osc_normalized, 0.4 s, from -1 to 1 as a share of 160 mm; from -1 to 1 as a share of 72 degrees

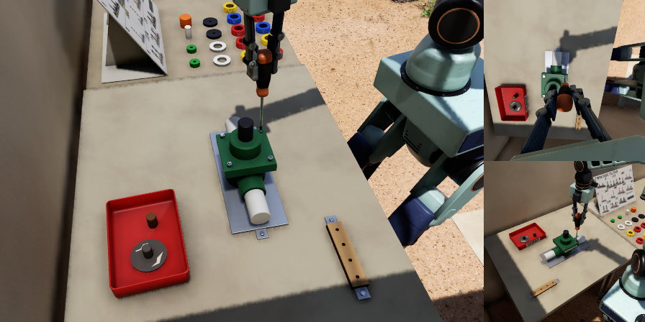R 424 -71 266, -1 0 -100, -99 -13 1, 30. Base. Camera 726 516 717, -27 -62 -74, -92 40 1

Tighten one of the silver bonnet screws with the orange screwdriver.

[-0.013, -0.017, -0.007, -0.004, -0.001, -0.669, 1.00, 0.000, 0.000, 0.000]
